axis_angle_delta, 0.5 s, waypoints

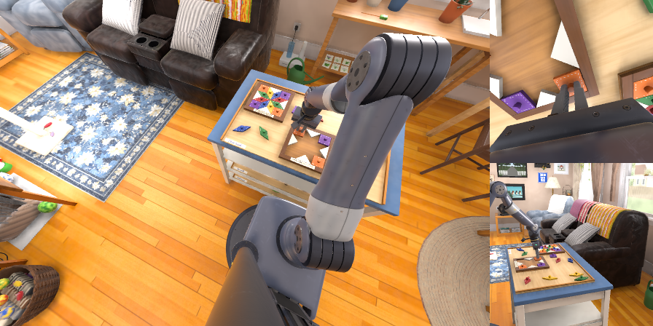R 533 132 42, 13 -2 -99, 9 100 -1, 13. Base. Head 25 66. Camera -5 179 693, 37 17 -91, 42 -91 0

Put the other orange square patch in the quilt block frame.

position: 0.1 0.1 -0.2; rotation: 0.31 -0.94 -0.14 0.1; gripper: 2.9
head: -0.1 -0.1
